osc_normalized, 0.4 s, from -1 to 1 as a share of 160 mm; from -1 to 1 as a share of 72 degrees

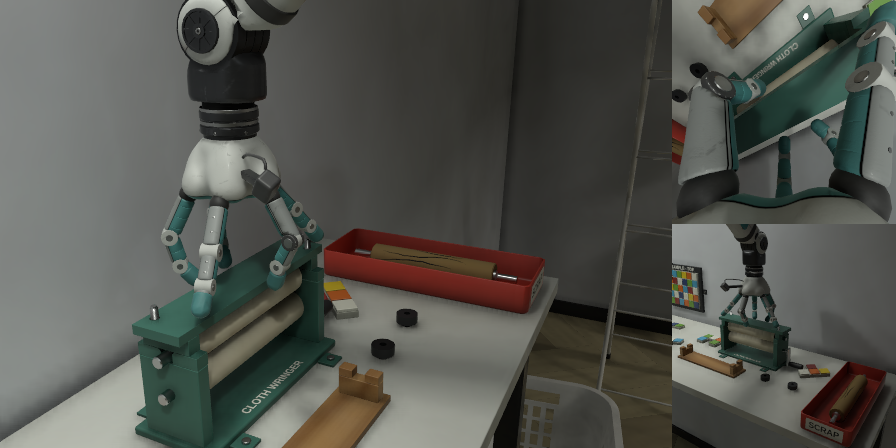R 705 -2 142, 0 0 -100, 100 -2 0, 76, tips 0 -46 146, 108 -35 133, 26 37 146, -27 38 146, -111 -37 131. Camera 327 531 409, 41 -85 -32, -90 -44 0

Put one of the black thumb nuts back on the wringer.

[-0.068, -0.061, 0.387, 0.000, 0.000, 0.000, 0.00, 0.000, 0.004, 0.007, -0.002, -0.001, 0.008, 0.001, -0.005, 0.007, 0.000, 0.000, 0.000, -0.006, 0.000, -0.006]
